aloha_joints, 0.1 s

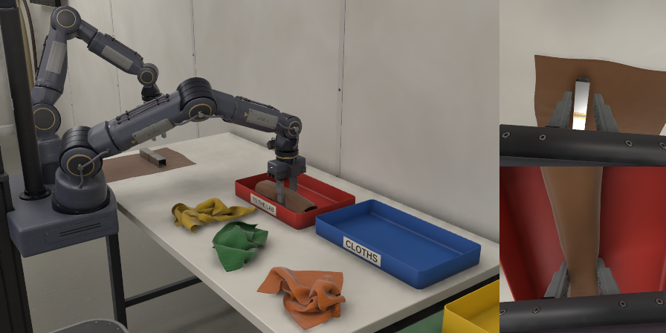R joints 22 57 16 54 -35 68 -91, 616 -367 827, 0 0 -100, 100 1 0, 34. L joints -3 25 8 107 -32 50 -60, 454 177 922, 10 0 -100, -100 0 -10, 30. Torso joints 482. Base. Camera -380 -1702 1504, 51 79 -33, 84 -55 -2
[-0.054, 0.441, 0.136, 1.869, -0.558, 0.877, -1.039, 0.27, 0.382, 1.002, 0.272, 0.950, -0.618, 1.185, -1.588, 0.31, 0.482, 0.000, 0.000, 0.000]

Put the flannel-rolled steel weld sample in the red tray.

[-0.055, 0.441, 0.136, 1.869, -0.558, 0.877, -1.040, 0.28, 0.383, 1.002, 0.272, 0.952, -0.618, 1.182, -1.588, 0.49, 0.482, 0.000, 0.000, 0.000]
